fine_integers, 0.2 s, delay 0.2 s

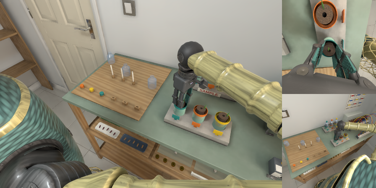R 597 -274 110, 1 1 -100, -97 25 0, 34. Camera 120 -429 627, 56 45 -70, 59 -81 -5
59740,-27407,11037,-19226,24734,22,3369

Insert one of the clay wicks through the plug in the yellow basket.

59791,-27368,11002,-19224,24740,38,4484
